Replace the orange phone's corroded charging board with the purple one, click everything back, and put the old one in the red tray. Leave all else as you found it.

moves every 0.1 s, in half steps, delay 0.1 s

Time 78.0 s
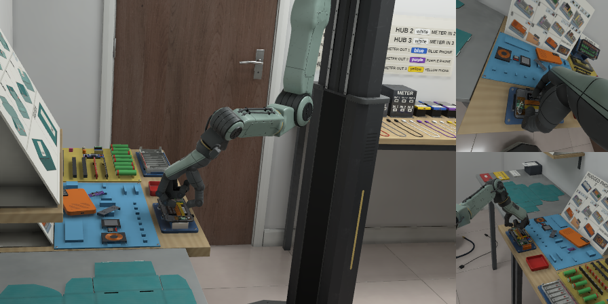C517 R483665662509599491401510513012t522533629i524575631m508552589r487548579e562606736

R488504530494474506500t500508500
R489506528494476506500t500499499i501496499
R493510521497482505500t500496500i500499500
R495512513498490503500t500499500
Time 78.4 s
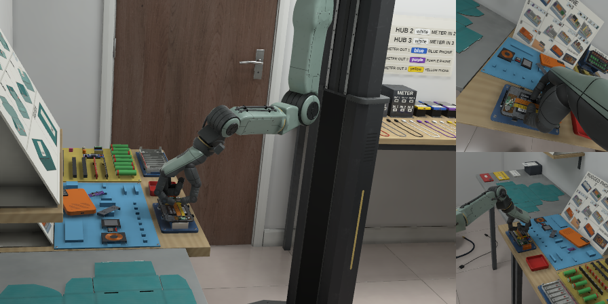C517 R480666668507599489400507493005t522538628i525571630m508552589r487548579e567606742

R496508507499496502500t500503500
R499502502t500504500
Rt500501499i500498499
Rt501506497i501493497m500500498r500500498
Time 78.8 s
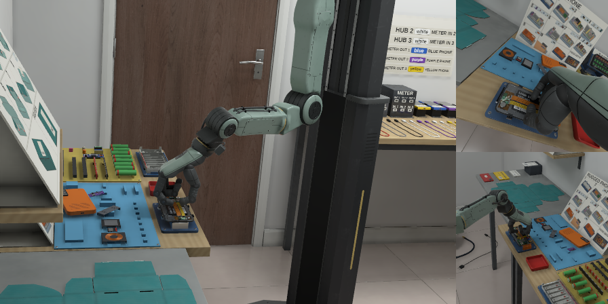C517 R480668669506599489401505490004t522539629i524571631m508552589r487548579e568606742

Rt500501500i499500500m500500501r500500501
Rt500501500i500499500m500500501r500500501
Rt499500502i499504502
hold
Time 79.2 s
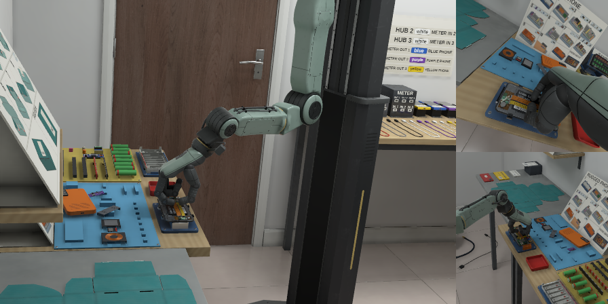C517 R480668669506599489401505490000t523541628i524569630m508552590r487548580e568606742

hold
hold
R500506500500498500500
R500512500
R500512500498498499500
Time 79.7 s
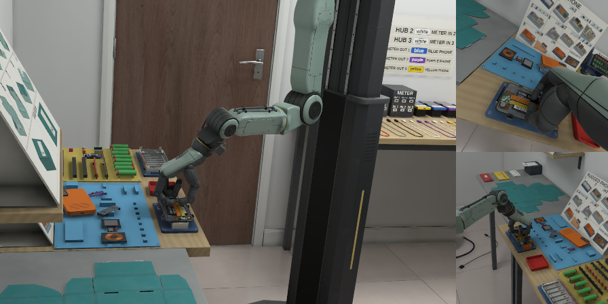C517 R480668669506599489401505490001t522542629i524571631m508552590r487548580e568606742

R498508499
hold
hold
Rt500502500i500499500
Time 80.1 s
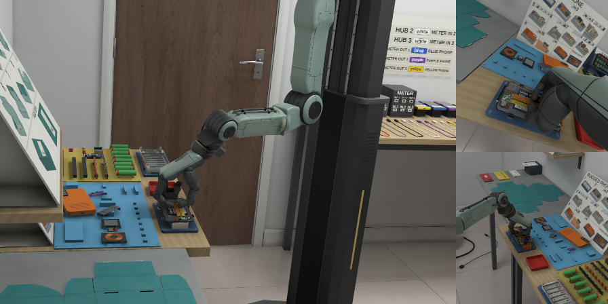C517 R480669669507599488401505489000t522542629i524571630m508552590r487548580e568606742

Rt500505500i500495500
Rt500505500
Rt500499500i500496501
Ri500495500
Rt500501499i500499499m500500499r500500499
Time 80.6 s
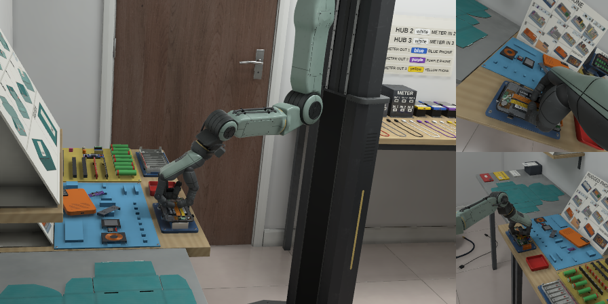C517 R480669669507599488401505489000t522544629i525567631m508552590r487548580e568606742

Rm500500497r500500497
R502500501
R502496501m500500497r500500497
R500488500
